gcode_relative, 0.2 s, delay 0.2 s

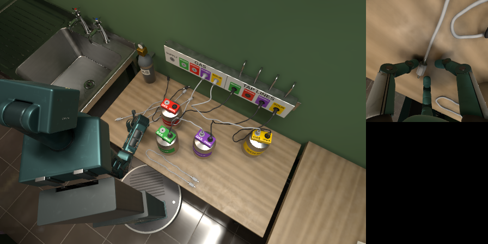R 329 -74 19, 0 0 -100, -53 -85 0, 41, tips 0 -29 152, 24 14 152, -25 14 152. Base. Camera -214 -284 1293, 40 -6 -91, -19 -98 -2

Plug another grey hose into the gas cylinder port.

G91 G1 X0.1 Y0.1 Z30.2 A0.0 B0.0 C0.0 S41.1
